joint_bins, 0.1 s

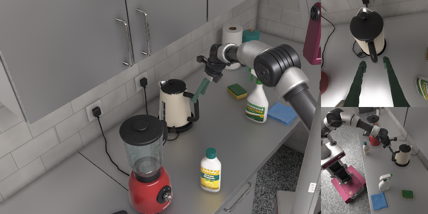R joints -44 51 -12 66 28 44 137, 606 497 213, 18 37 -91, 90 -44 0, 53. Torso joints 334. Camera -631 341 1123, 76 21 -61, 20 -98 -8

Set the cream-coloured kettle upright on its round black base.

129 123 128 133 128 128 127 142 128
